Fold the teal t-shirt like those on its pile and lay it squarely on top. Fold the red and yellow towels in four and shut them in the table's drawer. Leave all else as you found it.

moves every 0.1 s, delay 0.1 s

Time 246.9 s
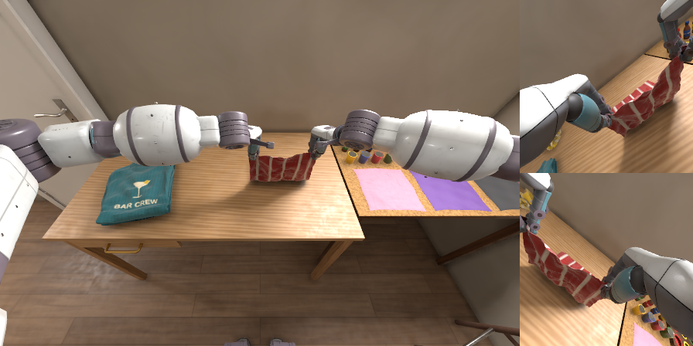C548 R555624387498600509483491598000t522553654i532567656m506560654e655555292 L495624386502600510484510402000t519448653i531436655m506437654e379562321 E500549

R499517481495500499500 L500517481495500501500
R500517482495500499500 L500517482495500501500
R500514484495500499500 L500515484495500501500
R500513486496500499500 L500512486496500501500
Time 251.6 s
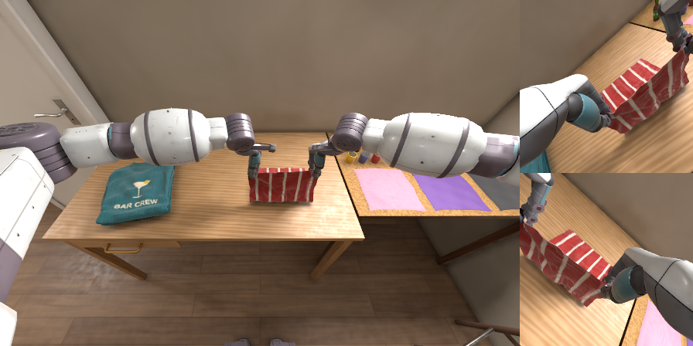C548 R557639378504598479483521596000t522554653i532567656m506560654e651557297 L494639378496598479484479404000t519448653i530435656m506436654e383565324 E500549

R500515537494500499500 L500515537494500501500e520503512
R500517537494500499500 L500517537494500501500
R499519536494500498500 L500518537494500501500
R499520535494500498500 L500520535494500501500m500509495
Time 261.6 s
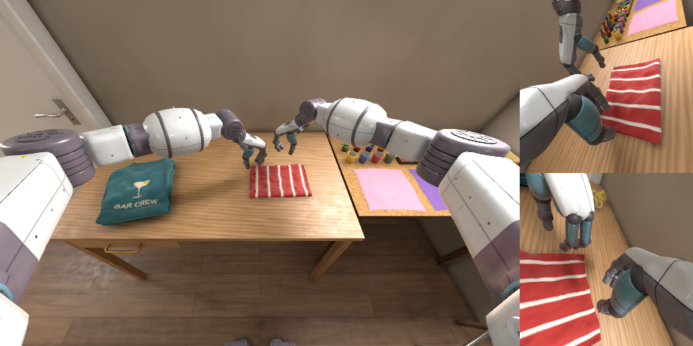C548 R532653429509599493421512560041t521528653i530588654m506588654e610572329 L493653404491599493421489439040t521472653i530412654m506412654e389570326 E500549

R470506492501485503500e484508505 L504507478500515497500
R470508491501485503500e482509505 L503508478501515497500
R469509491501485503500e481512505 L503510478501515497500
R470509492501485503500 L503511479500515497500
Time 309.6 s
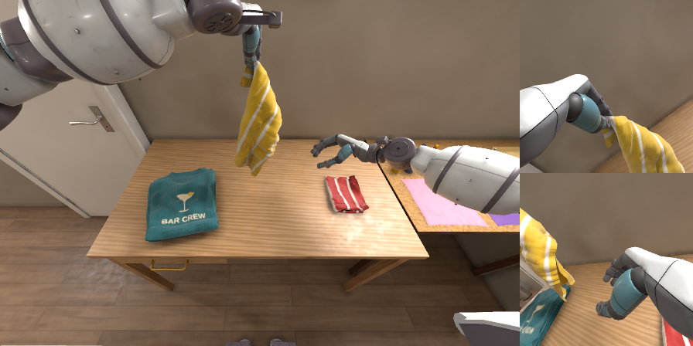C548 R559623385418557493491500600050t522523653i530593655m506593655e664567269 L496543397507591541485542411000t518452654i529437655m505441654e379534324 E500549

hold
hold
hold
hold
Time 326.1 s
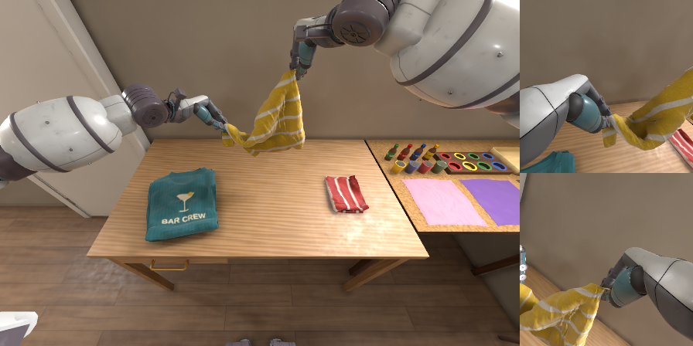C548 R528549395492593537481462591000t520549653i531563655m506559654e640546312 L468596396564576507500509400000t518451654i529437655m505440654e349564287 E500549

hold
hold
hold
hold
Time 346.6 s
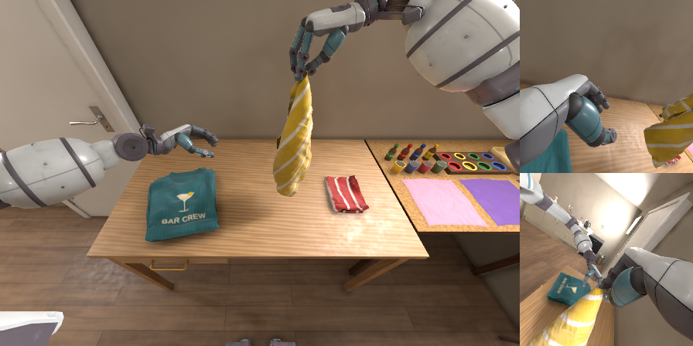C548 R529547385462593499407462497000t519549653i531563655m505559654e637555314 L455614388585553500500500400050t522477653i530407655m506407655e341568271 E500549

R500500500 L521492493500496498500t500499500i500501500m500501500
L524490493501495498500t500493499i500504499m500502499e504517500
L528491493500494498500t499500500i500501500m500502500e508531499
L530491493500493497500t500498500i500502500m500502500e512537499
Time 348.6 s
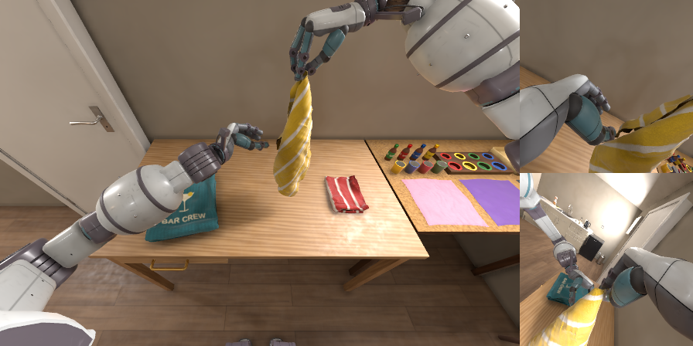C548 R529547385463593499407462497000t518549653i531563655m505559654e637555314 L501602385585541534538500407041t522473653i530412655m506411655e373615281 E500549

hold
hold
L501502500500498500500t500498500i500501500m500501500
L501503499500496500500t500495500i500505500m500505500
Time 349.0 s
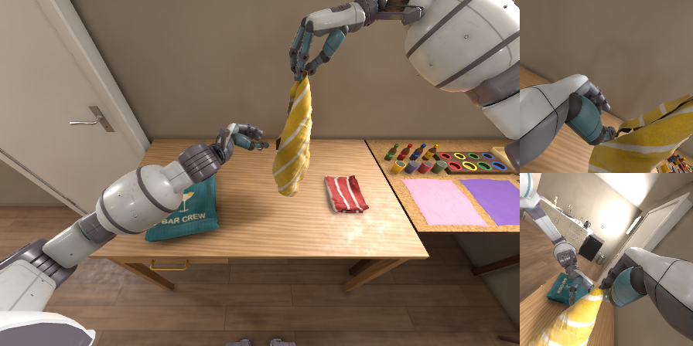C548 R529547385462593499407462497000t518549653i531563655m505559654e637555314 L501602384585541534538500407041t522473653i530412655m506411655e373615281 E500549

L503505499500495500500i500503499m500502499
L504505499500494500500t501487497i500508498m500504498
L506506500500493500500t500499500i500501500m500502500
L508506500500492500500t500497499i500502500m500502500
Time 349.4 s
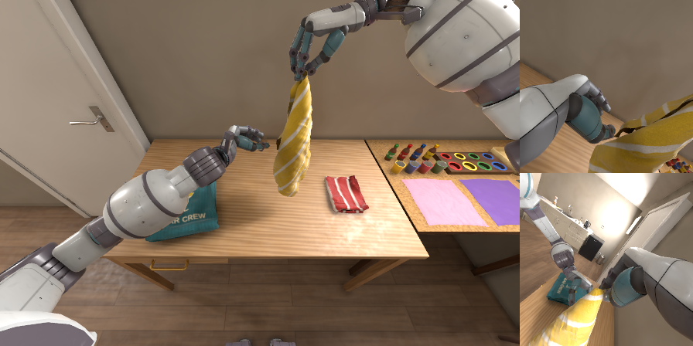C548 R529547385463593499407462497000t518549653i531563655m505559654e637555314 L501604384582541540544500410030t522466653i530417654m506415654e377620280 E500549

L509506501500492500500t500491498i500506499m500504500
L510506501500492500500t500503501i500498501m500499501
L511507501500492500500t500497500i500502500m500501500
L511506501501493500500t499508502i500496501m500499501
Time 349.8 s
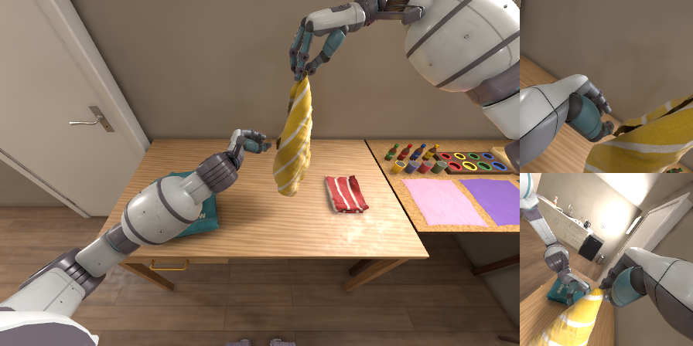C548 R529547385463593499407463497000t518549653i531563655m505559654e637555314 L505606385577541548553500415019t522460651i530421653m506418654e387627279 E500549

L512505504501495500500e519510504
L512505507
L511504510
L508504510
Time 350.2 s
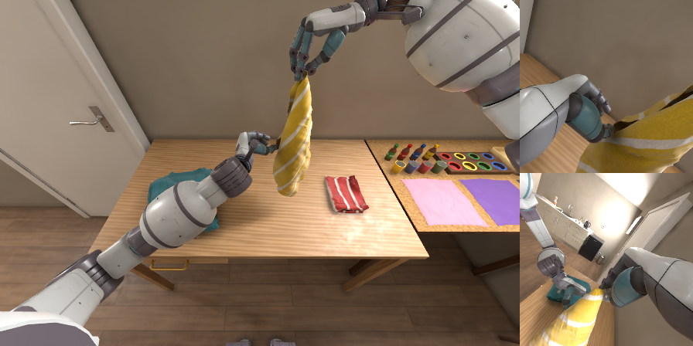C548 R529546385463593499407463497000t518549653i531563655m505559654e637555314 L509609387574540554559500419029t521467653i530418654m506417655e395632280 E500549

L505501506
hold
hold
hold
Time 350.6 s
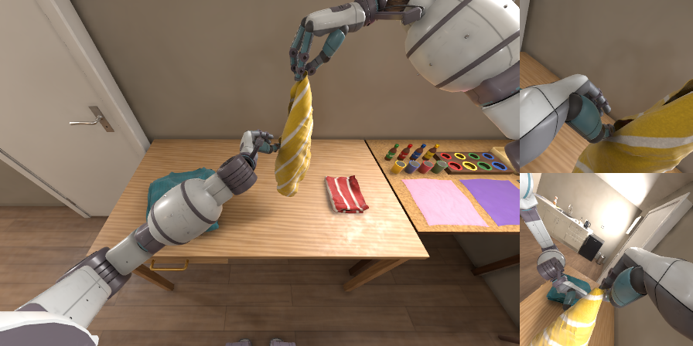C548 R529547385463593499407462497000t518549653i531563655m505559654e637555314 L512609389574540554559500419029t521467653i530417654m506417655e398633282 E500549

hold
L500501500
hold
L500501500
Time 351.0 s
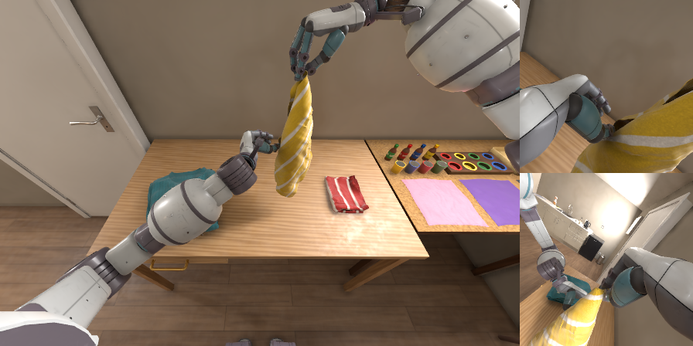C548 R529547385462593499407462497000t519549653i531563655m505559654e637555314 L512609389574540554559500419029t521467653i530417654m506417655e398633282 E500549

hold
hold
hold
hold
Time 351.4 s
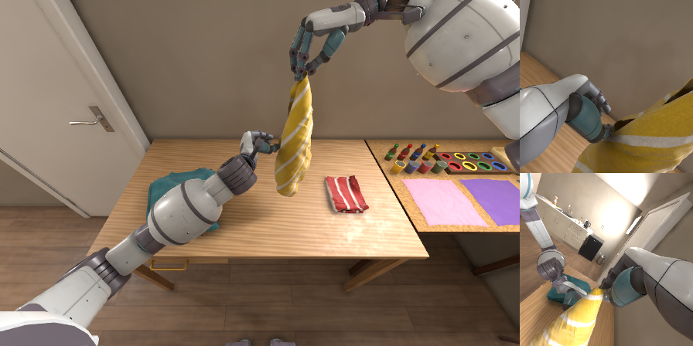C548 R529547385462593499407462497000t519549653i531563655m505559654e637555314 L512610389574540554559500419029t521467653i530417654m506417655e398633282 E500549

hold
L500500501
L500500503
L500500505
L501501505
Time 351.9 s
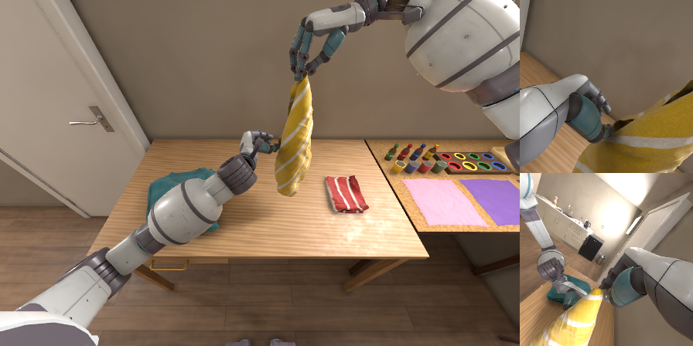C548 R529547385462593499407462497000t519549653i531563655m505559654e637555314 L512610390574540554559500419029t521467653i530417654m506417655e398633282 E500549

L501501505
L502501506
L502500506
L503501505
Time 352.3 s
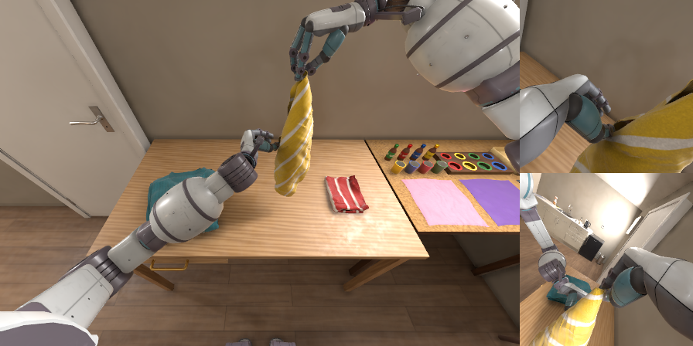C548 R529547385463593499407462497000t519549653i531563655m505559654e637555314 L512610392574540554559500419029t521467653i530417654m506417655e399633283 E500549

L504501505
L505500505
L505500504
L505501503e503498506
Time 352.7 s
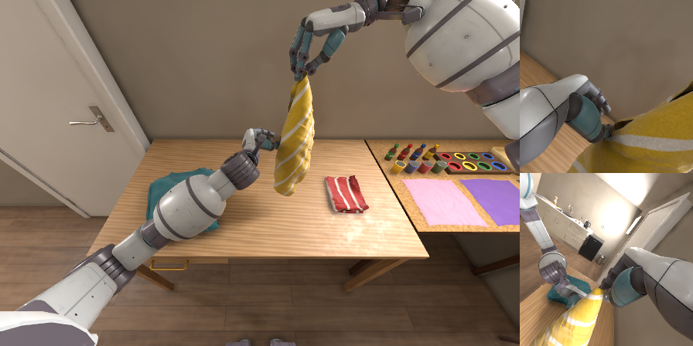C548 R529547385463593499407462497000t519549653i531563655m505559654e637555314 L513610394574540554559500419029t521467653i530417654m506417655e401633284 E500549

L504501503e502498505
L503500503
hold
hold
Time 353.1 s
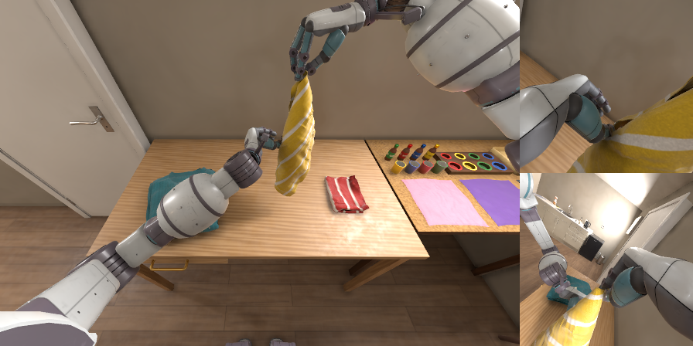C548 R529547385463593499407462497000t519549653i531563655m505559654e637555314 L515610395574540554559500419029t521467653i530417654m506417655e402632286 E500549

hold
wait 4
L500499500
hold
hold
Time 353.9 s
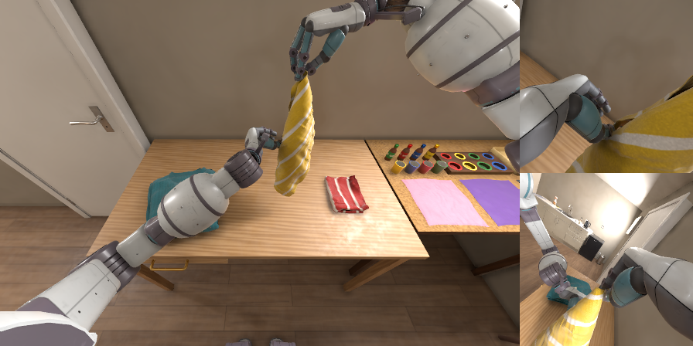C548 R529547385462593499407462497000t518549653i531563655m505559654e637555314 L515610396574540554559500419029t521467653i530417654m506417655e402632286 E500549

hold
hold
hold
hold
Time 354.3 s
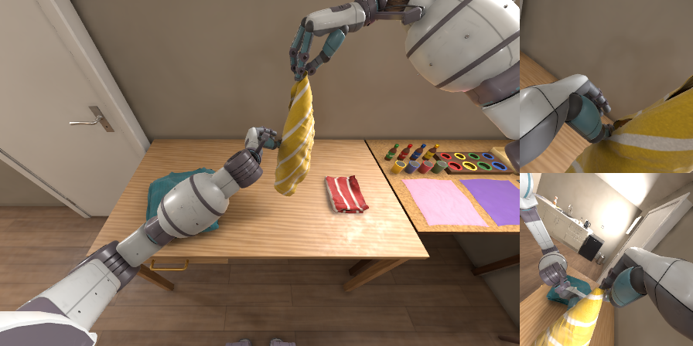C548 R529547385462593499407462497000t518549653i531563655m505559654e637555314 L515610396574540554559500419029t521467653i530417654m506417655e402632286 E500549

hold
L500500502500503500500t500501500i500498500m500499500
L500501504500505500500t500505500i500495500m500495500
L499501506500507500500t500508500i500492500m500492500
L499501505500508500500t500511500i500490500m500490500
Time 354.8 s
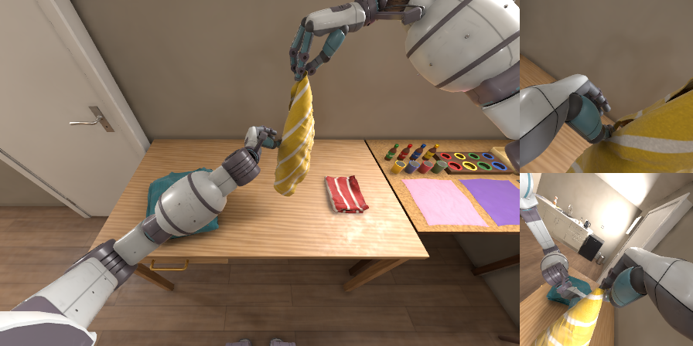C548 R529546385462593499407462497000t518549653i531563655m505559654e637555314 L515610396576540551556500417032t521468653i530415654m506415655e400631287 E500549

L498499506500509500500t500511500i500489500m500489500
L499499506500510500500t500510500i500490500m500490500
L500500506500511500500i500494500
L500500506499512500500
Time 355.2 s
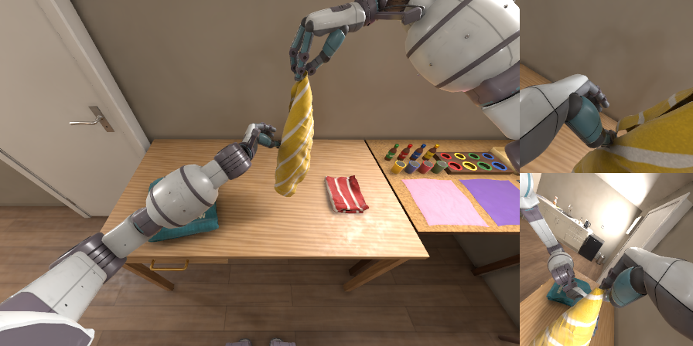C548 R529546385462593499407462497000t518549653i531563655m505559654e637555314 L516610398582540540544500410061t521482653i530401654m506401655e394626289 E500549

L501500506500512500500
L501499507500513500500e480471515
L502501507500513500500e480468517
L501499508500514500500e481465519
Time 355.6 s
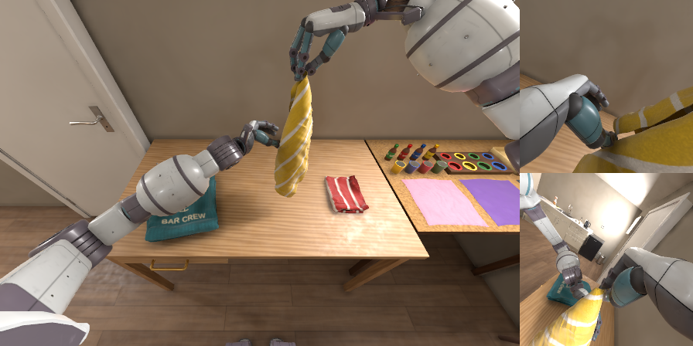C548 R529547385463593499407463497000t518549653i531563655m505559654e637555314 L517611401588541525527500404064t521484653i530400654m506399655e387617294 E500549

L503501505499514500500e483464520
L504500505500514500500
L504499504500514500500
L504500503500515501500
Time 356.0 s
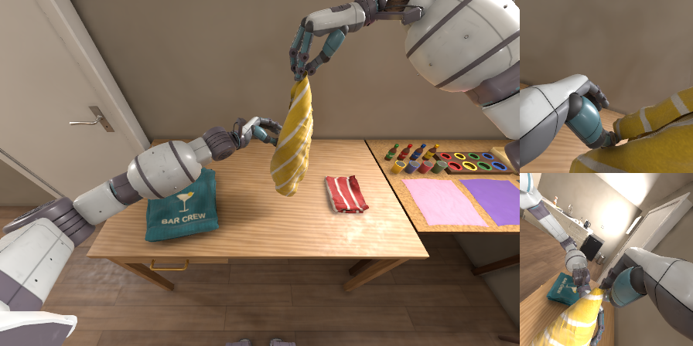C548 R529547385463593499407463497000t518549653i531563655m505559654e637555314 L518611402591540510511500401064t521484653i530400654m506399655e380603302 E500549

L504499503500514501500
L504499502500513500500e494440529
L505501500499512500500e499439528
L502500502499509501500e502440526
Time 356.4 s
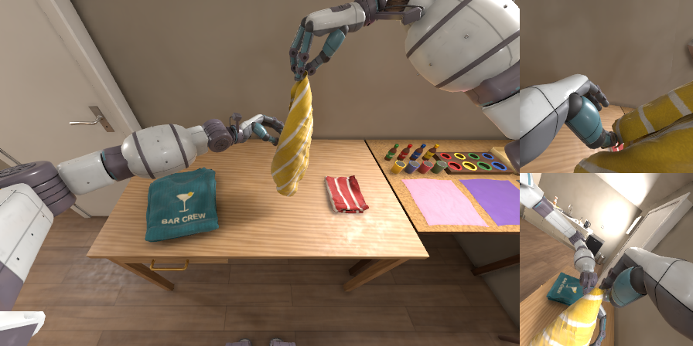C548 R529547385463593499407463497000t518549653i531563655m505559654e637555314 L521611402591540492491501400064t521484653i530400654m506399655e377582312 E500549

L500500505500505501500
L500501504500505501500e504500503
L503502500499509501500e507531495
L504497501500511500500
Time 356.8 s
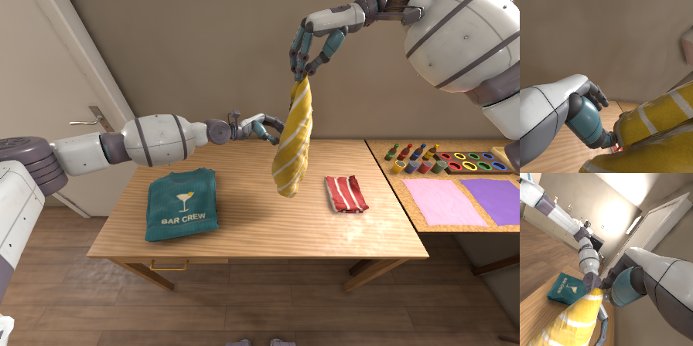C548 R529547385462593498407462497000t518549653i531563655m505559654e637555314 L521611402589541482480500402064t521484653i530400654m506399655e378570319 E500549

L504499500500511500500
L505500500500511499500
L504499501500510499500
L504501500500509500500
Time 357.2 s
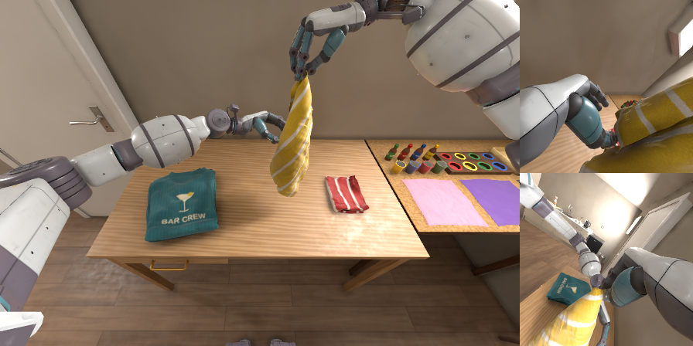C548 R529546385463593499407463497000t518549653i531563655m505559654e637555314 L522610402586541469466500406064t521484653i530400654m506399655e383583317 E500549

L503500500501507500500
L503499500500506500500
L502501500500504500500
hold
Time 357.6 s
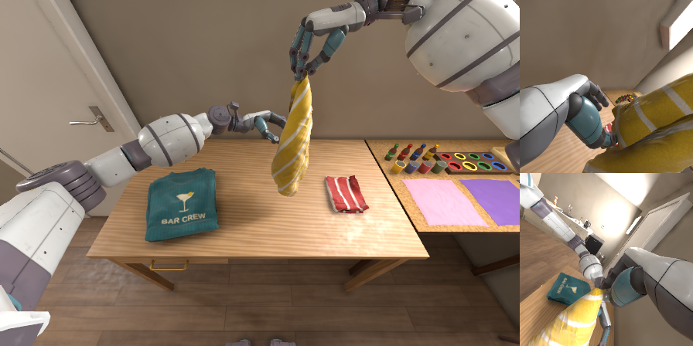C548 R529546385463593499407462497000t518549653i531563655m505559654e637555314 L524610402582541459455500411064t521484653i530400654m506399655e388588318 E500549

hold
hold
hold
hold
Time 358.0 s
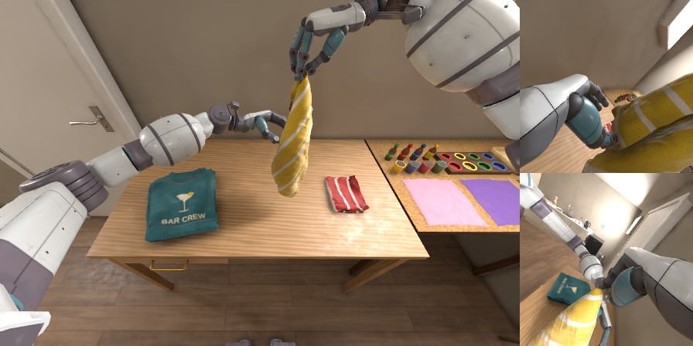C548 R529546385462593499407462497000t518549653i531563655m505559654e637555314 L524610402581541459455500411064t521484653i530400654m506399655e389588318 E500549

hold
hold
hold
L493499498500497500500t501496500i500501500m500502499
L486498496500494500500t501493500i500505500m500506499
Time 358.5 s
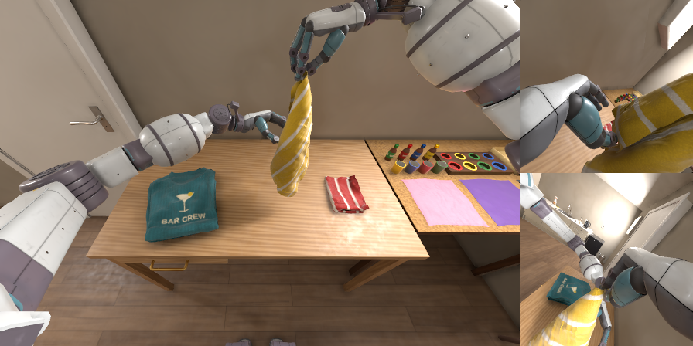C548 R529547385462593499407462497000t518549653i531563655m505559654e637555314 L524611402581541459455500411064t521484653i530400654m506399655e389588318 E500549

L480498495500492500500m500505500
L479497494500491500500t500496500i500505500m500505500e474487487
L479498494500490500500t500498500i500502500m500501500e473482487
L480497493500490500500t500491499i500506500m500503500e472477488
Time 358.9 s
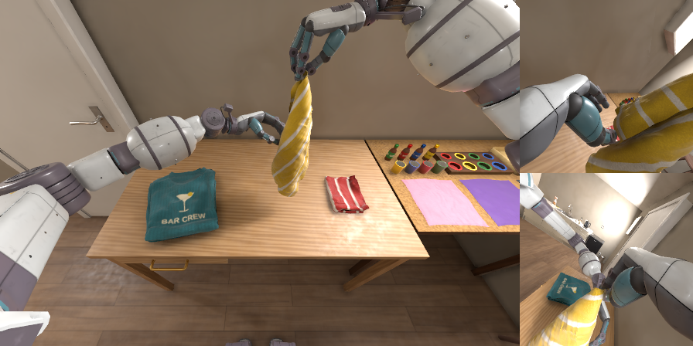C548 R529546385462593499407462497000t519549653i531563655m505559654e637555314 L517610400585541467464500407052t522478653i530405654m506405654e380585314 E500549

L483497493499489500500t500501500i501500500m500500501
L485497493499488500500t500495500i500504500m500503500
L489496495500490500500t500504500i500498500m500501500e483459500
L493496495500493500500m500500499e490471500
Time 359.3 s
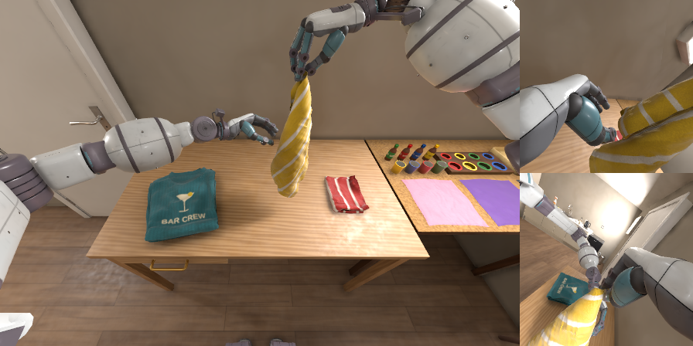C548 R529547385462593498407462497000t519549653i531563655m505559654e637555314 L510609398589541481480500402047t522475653i530408655m506406655e369572310 E500549

L498499493499495500500i500498500m500499500e494494496
L499497493500496500500e494515489
L497497495500495500500e495532483
L494496494500492500500e495543477
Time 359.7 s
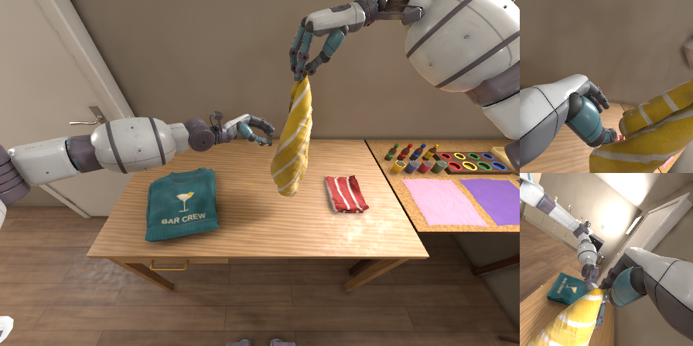C548 R529547385462593499407462497000t519549653i531563655m505559654e637555314 L508607396591541489488500401050t522477653i530407655m506407654e366568308 E500549

L493494492500489500500e496544474
L493493489500487500500e498544472
L494491487501486500500
L496491486501485500500
